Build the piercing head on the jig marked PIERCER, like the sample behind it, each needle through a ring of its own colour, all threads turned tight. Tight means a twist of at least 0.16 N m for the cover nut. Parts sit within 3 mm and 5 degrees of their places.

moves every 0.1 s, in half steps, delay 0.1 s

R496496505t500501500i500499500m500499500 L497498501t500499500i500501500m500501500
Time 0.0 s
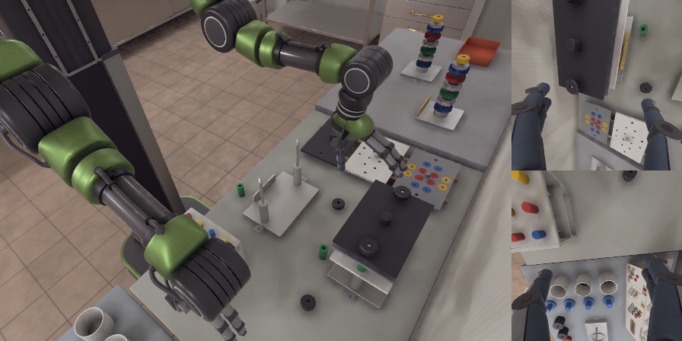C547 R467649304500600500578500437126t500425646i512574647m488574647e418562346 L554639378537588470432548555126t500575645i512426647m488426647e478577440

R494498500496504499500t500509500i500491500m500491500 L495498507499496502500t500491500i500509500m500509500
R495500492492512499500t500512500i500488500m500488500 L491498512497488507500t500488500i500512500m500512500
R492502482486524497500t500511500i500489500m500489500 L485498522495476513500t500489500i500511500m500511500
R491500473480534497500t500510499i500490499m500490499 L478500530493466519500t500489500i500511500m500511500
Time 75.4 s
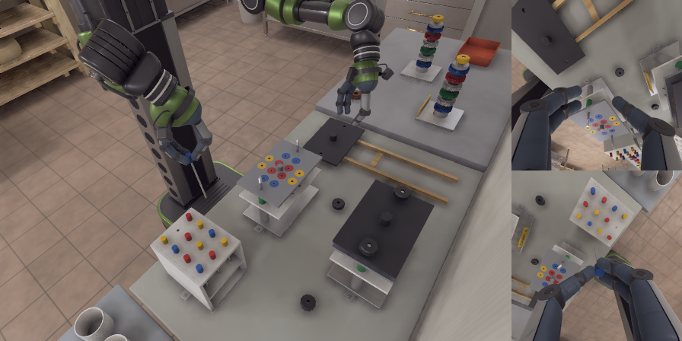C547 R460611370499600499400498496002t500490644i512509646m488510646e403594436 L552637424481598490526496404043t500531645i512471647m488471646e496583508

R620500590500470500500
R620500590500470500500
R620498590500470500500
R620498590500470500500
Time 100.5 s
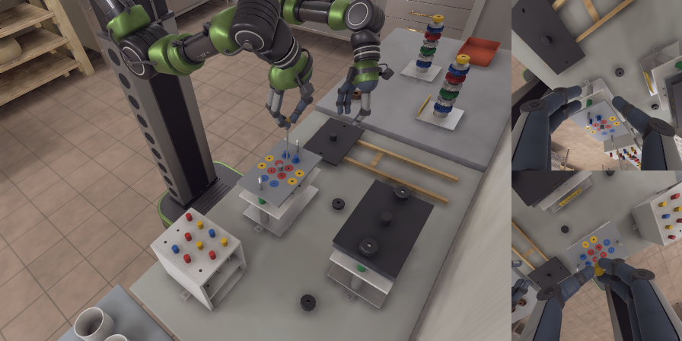C547 R512613393496600498410495457003t500489645i512510646m488507646e430585431 L552637424480598490526496404043t500531645i512471647m488471646e496583508

R520582516
R504556506t500507497m500495498
Rt500506498m500496499
Rt500504498i500494498m500497499
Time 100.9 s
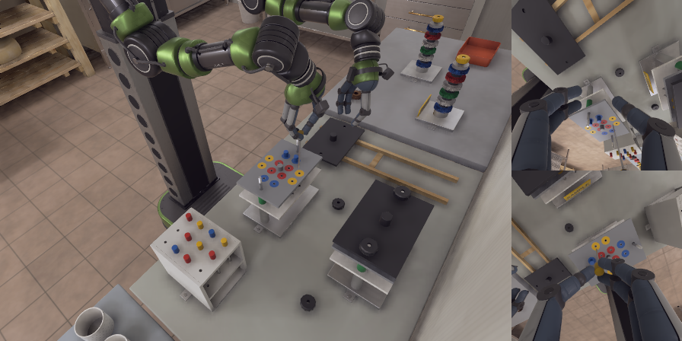C547 R517626397495600498411495455002t500490645i512510646m488507646e431585433 L552637424480598490526496404043t500531645i512471647m488471646e496583508

hold
hold
R499498502
hold
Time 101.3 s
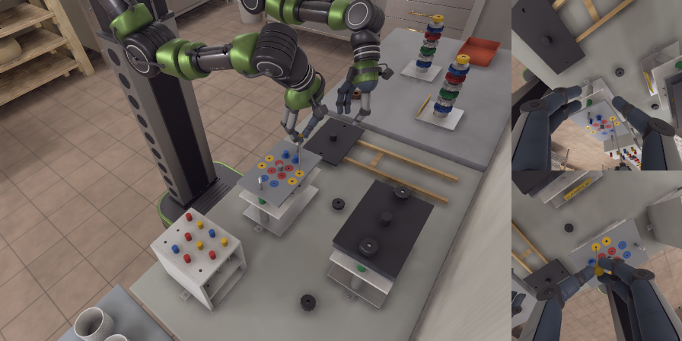C547 R518627397496600498411495455002t500489645i512510646m488507646e431585434 L552637424480598490526496404043t500531645i512471647m488471646e496583508

R500502500
R500506500
R500508500
R500508500
R499510502
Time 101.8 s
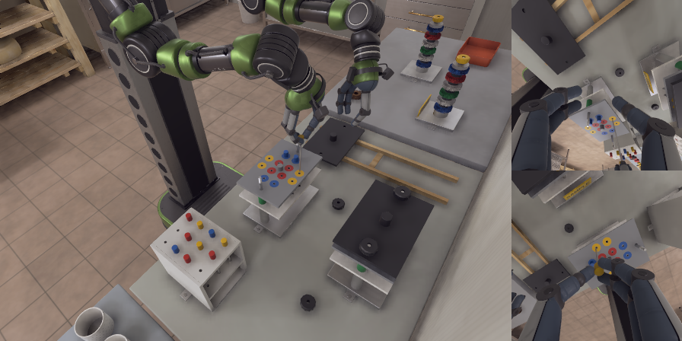C547 R518628397496600498411496455002t500489645i512510646m488507646e431585433 L552637424480598490526496404043t500531645i512471647m488471646e496583508

R499512502
hold
R497506501
hold
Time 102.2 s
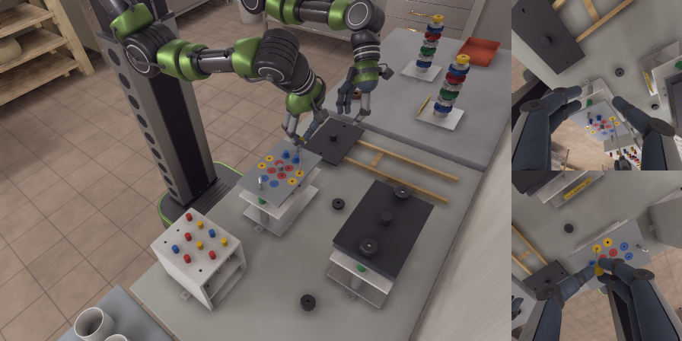C547 R518630397496600498411495455002t500489645i512510646m488507646e431585434 L552637424480598490526496404043t500531645i512471647m488471646e496583508

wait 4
R497498501
hold
hold
R493518502499500497500m500498500
R490538503498500495500
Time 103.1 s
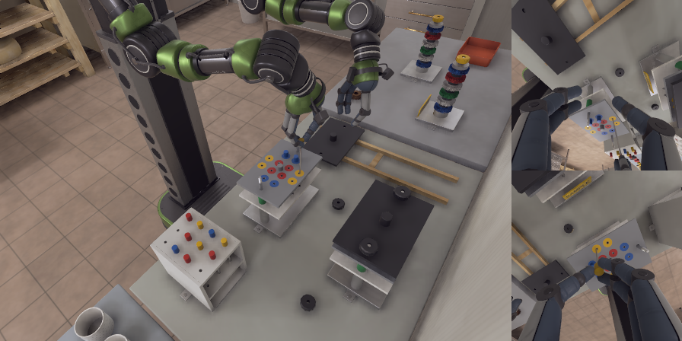C547 R518630397496600498411496455002t500489645i512510646m488507646e430585434 L552637424480598490526496404043t500531645i512471647m488471646e496583508

R490558503
R492568503
R495576502
R497582501
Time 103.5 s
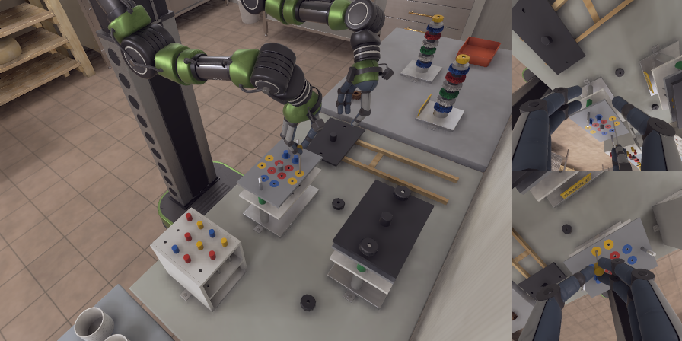C547 R517638397498600497411497455003t500489645i512510646m488507647e428587435 L552637424480598490526496404043t500531645i512471647m488471646e496583508

R497580501
R499574502498500499500
R499560502
R499544502
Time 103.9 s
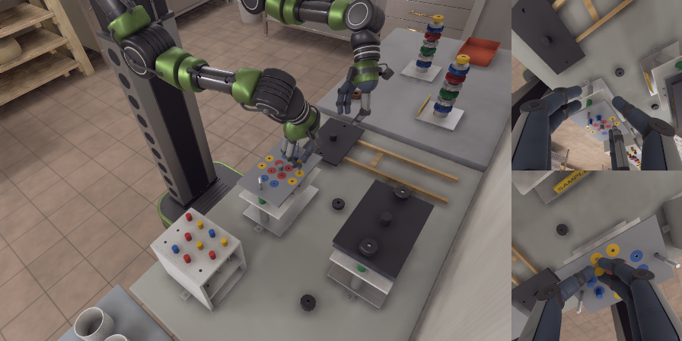C547 R517650397498600497411497455003t500489645i512510646m488507647e428587435 L552637424480598490526496404043t500531645i512471647m488471646e496583508

R497526501
hold
hold
hold
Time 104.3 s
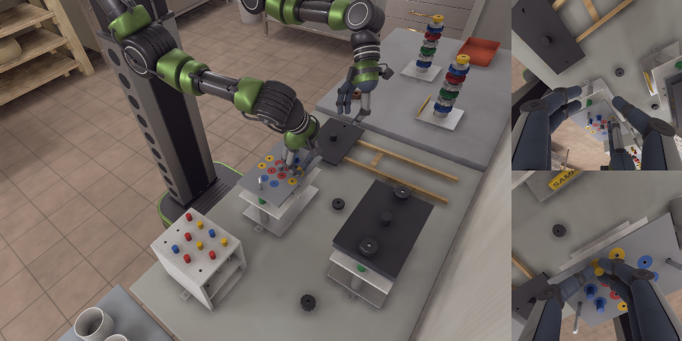C547 R517656397498600497411497455003t500489645i512510646m488507647e429586435 L552637424480598490526496404043t500531645i512471647m488471646e496583508

hold
Rt500503499i500495498m500498499
Rt500501500i500498500m500499500
Rt500499500i500501500m500501500
Rt500498500i500502500m500503500
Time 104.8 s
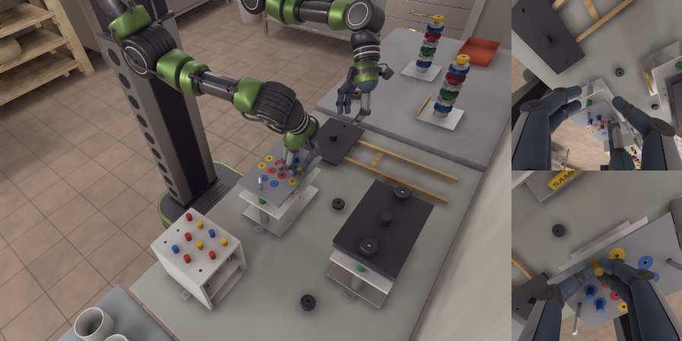C547 R517656397498600497411497455003t500489645i512511647m488507647e429586435 L552637424480598490526496404043t500531645i512471647m488471646e496583508

Rt500497500i500504500m500504500
hold
hold
Rm500504500
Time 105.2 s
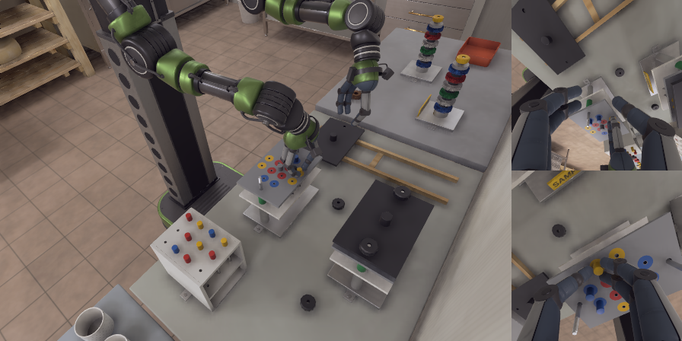C547 R517656397498600497411497455010t500486645i512514647m488511647e429586435 L552637424480598490526496404043t500531645i512471647m488471646e496583508

hold
R499496502
R499488502
R497468501t500499501
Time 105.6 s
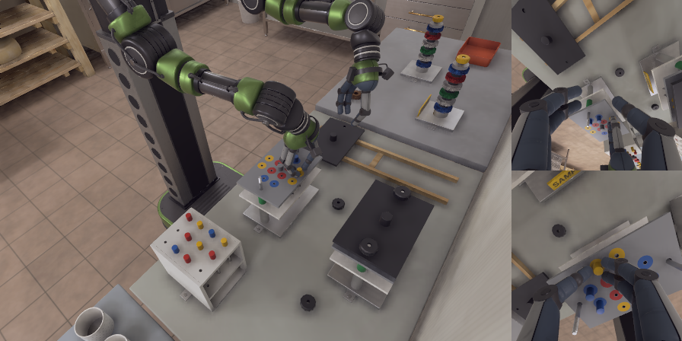C547 R517656397498600497411497455012t500485645i512515647m488514647e429586435 L552637424480598490526496404043t500531645i512471647m488471646e496583508

R496444500
R483416494500502500500t500499500
R464398487500506500500t500498500i500501500m500502500
R434408471500512500500
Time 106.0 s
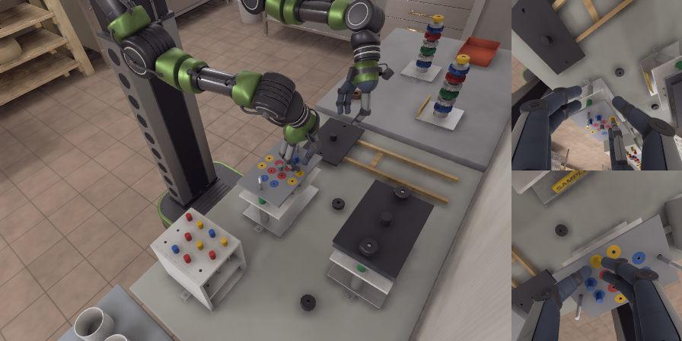C547 R517650397498600497411497455013t500484646i512515647m488514647e428587435 L552637424480598490526496404043t500531645i512471647m488471646e496583508

R407432458502518501500
R385466448502520501500
R373492441503522499500
R369508440503524499500
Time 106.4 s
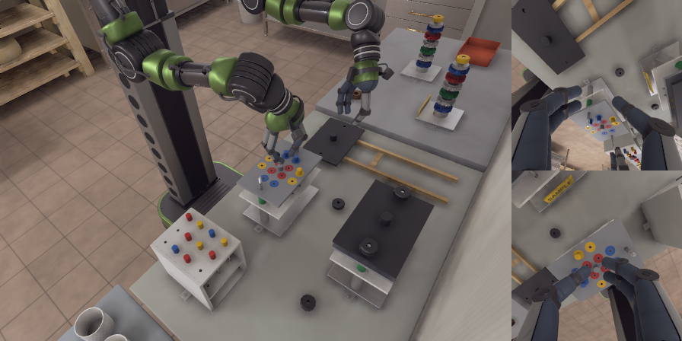C547 R505638391498600497408497462016t500483646i512516647m488516647e419590436 L552637424480598490526496404043t500531645i512471647m488471646e496583508

R369516440501524498500
R368518441501524498500
R368520441500524500500
R368520441500524500500
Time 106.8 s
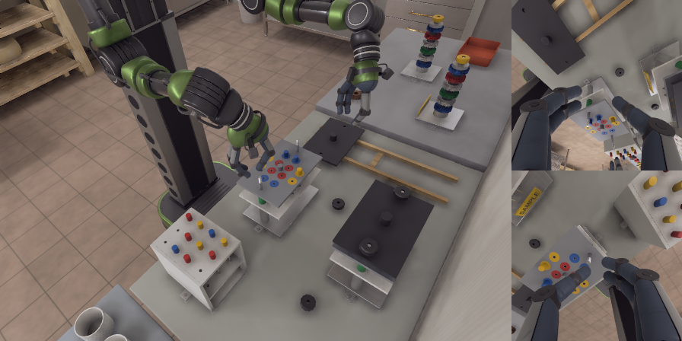C547 R482640380500600499403499475016t500483646i512516647m488516647e405595440 L552637424480598490526496404043t500531645i512471647m488471646e496583508

R369520440502526501500
R367520439503526499500
R371522440503524499500
R385530448500520500500
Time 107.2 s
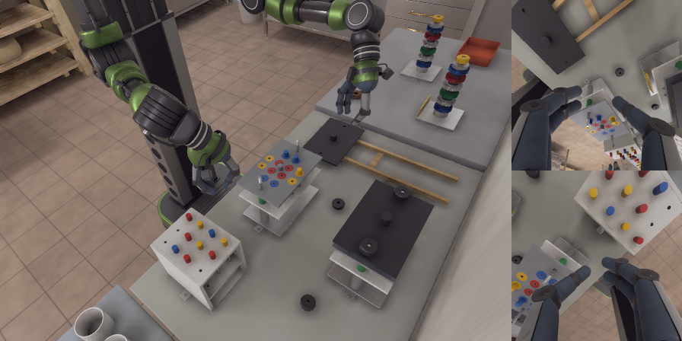C547 R464643372500600500401500487016t500483646i512516647m488516647e400596442 L552637424480598490526496404043t500531645i512471647m488471646e496583508

R409542459500516500500
R439558475499512502500
R468570488
R486564497
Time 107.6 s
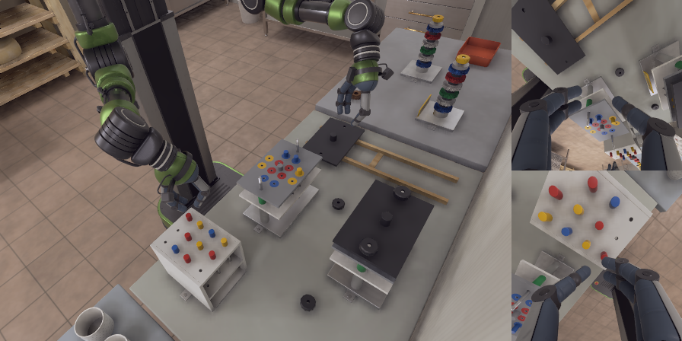C547 R448650364501600501400501498016t500483646i512516647m488516647e396596443 L552637424480598490526496404043t500531645i512471647m488471646e496583508

R496550500
R497530501
hold
hold
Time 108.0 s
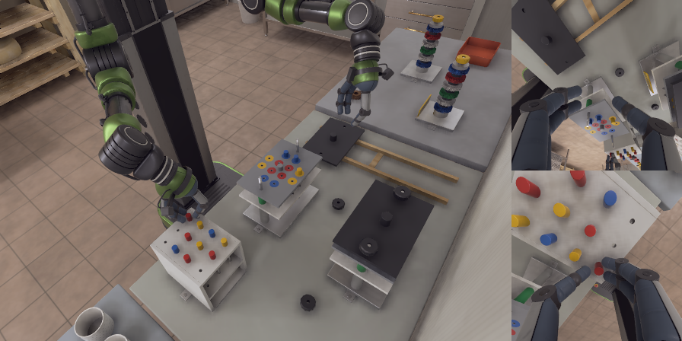C547 R447658364500600500400500499016t500483646i512516647m488516647e396596443 L552637424480598490526496404043t500531645i512471647m488471646e496583508

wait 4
R501498503
hold
hold
hold
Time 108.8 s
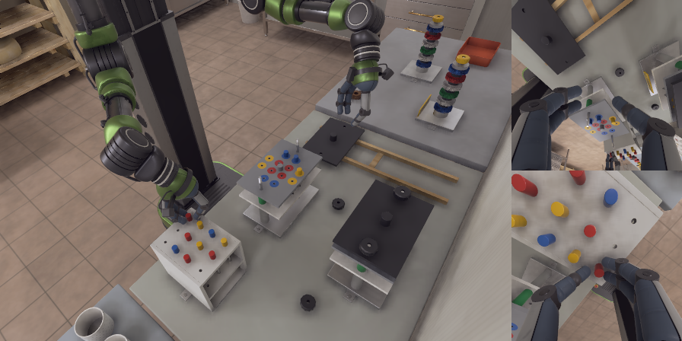C547 R447658364500600500400500499016t500483646i512516647m488516647e396596443 L552637424480598490526496404043t500531645i512471647m488471646e496583508

R499496502t500505500i500495500m500495500
R499494502t500506500i500494500m500494500
Rt500506500m500494500
R499492504t500506500i500494500m500494500
R499472504t500501500i500494500m500498500
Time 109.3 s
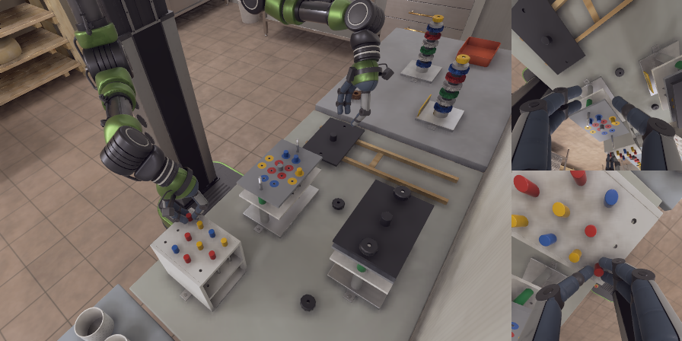C547 R447658364500600500400500499006t500488646i512511647m488512647e396596443 L552637424480598490526496404043t500531645i512471647m488471646e496583508

R499444504t500503499i500498499m500497499
R499406502t500506497i500497498m500495497
R499376502t500508496i500497497m500494497
R499356502i500496498
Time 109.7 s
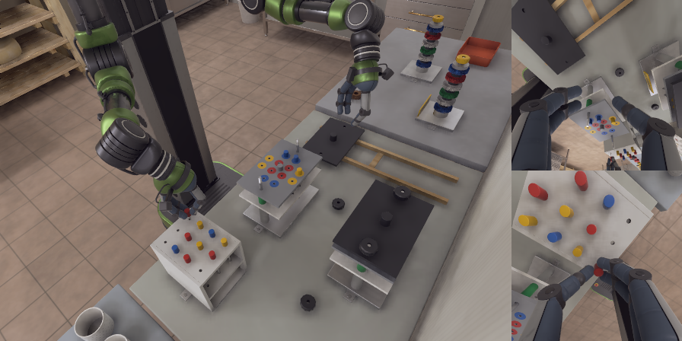C547 R447649364500600500400500498004t500489646i512509647m488510647e396597443 L552637424480598490526496404043t500531645i512471647m488471646e496583508

R499348504t500507497i500495498m500493498
R499346504t500508497m500492497
R500352504500498500500i500494498
R512376513500492500500t500509497m500491497
